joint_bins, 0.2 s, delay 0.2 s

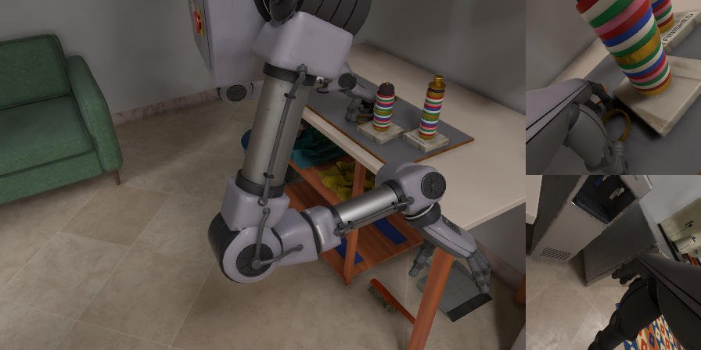R joints -28 12 126 158 72 -147, 299 -288 700, -8 -23 -97, 89 -46 3, 96, tips 15 -12 123, 26 105 124, 5 106 125, -16 106 122, -40 102 103. L joints -9 15 99 13 -53 3, 438 356 672, 1 0 -100, -100 -1 -1, 28, tips 16 -17 108, 24 -76 109, 5 -44 70, -11 -40 62, -27 -38 56. Torso joints 402. Base. Camera -166 -733 1363, 19 78 -59, 96 -26 -4

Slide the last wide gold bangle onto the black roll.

128 128 128 128 128 128 255 128 128 128 128 128 128 128 128 128 128 128 128 128 128 128 127 135 150 130 107 136 36 128 128 128 128 128 128 128 128 128 128 128 128 128 128 128 128 128 128 128
